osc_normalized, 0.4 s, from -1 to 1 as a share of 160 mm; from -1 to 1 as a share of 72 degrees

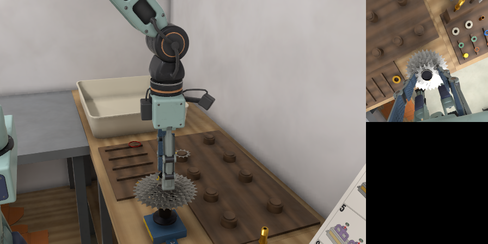R 400 -131 162, 1 0 -100, -20 -98 0, 66. Base. Camera 171 -753 574, 36 84 -41, 93 -38 3

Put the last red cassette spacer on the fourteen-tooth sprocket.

[0.000, 0.000, 0.038, 0.000, 0.000, 0.000, -0.08, 0.000, 0.000, 0.000]
